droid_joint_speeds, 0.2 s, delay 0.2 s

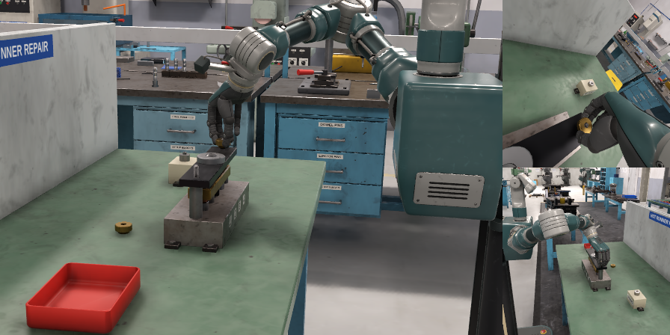R joints 137 53 -128 125 80 -93 116, 463 -238 145, -1 1 -100, 61 -79 -2, 23, tips 16 29 124, 21 66 125, 4 67 126, -13 61 122, -28 62 109. Torso joints 575. Base. Camera 172 1201 450, 15 -96 -24, -99 -16 2

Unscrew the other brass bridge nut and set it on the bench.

[-0.07, 0.69, 0.17, -0.05, 0.27, 0.95, -2.28, 0.91, 0.000, 0.000, 0.000, 0.000, 0.000, 0.000, 0.000, 0.000, 0.000, 0.000, 0.000, 0.000, 0.000, 0.000, 0.000, 0.000, 0.000, 0.000, 0.00]
